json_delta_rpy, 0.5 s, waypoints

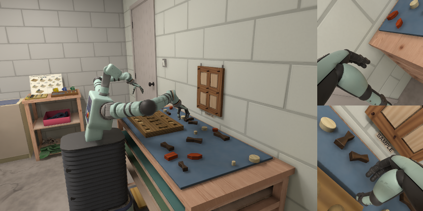R 589 -304 92, 0 1 -100, 100 1 0, 37, tips 12 15 105, 18 64 105, 3 64 105. L 498 459 146, 0 -1 -100, -97 25 0, 81, tips 13 10 103, 18 -89 104, 3 -90 105. Base. Camera -102 -1505 568, 37 89 -27, 92 -40 -3

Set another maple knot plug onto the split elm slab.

{"right": {"position": {"x": 22.4, "y": -127.4, "z": -19.2}, "rotation": {"roll": -0.3, "pitch": 0.0, "yaw": -0.1}, "grip": 0.46, "thumb": {"thumb_x": -0.2, "thumb_y": -0.2, "thumb_z": 0.0}, "index": {"index_x": 0.0, "index_y": -0.2, "index_z": 0.0}, "middle": {"middle_x": -0.1, "middle_y": 0.1, "middle_z": -0.1}}, "left": {"position": {"x": 0.0, "y": -0.1, "z": -0.2}, "rotation": {"roll": 0.0, "pitch": 0.1, "yaw": 0.0}}}
